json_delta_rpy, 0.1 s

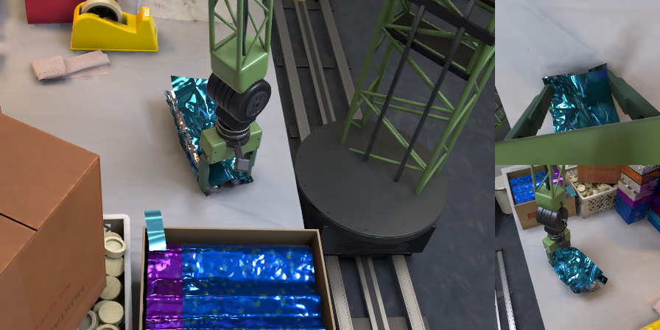R 714 -48 766, 0 0 -100, 94 -34 0, 91. Base. Camera 1455 486 1821, -56 -37 -74, -65 75 13

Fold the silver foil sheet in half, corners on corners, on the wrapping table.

{}
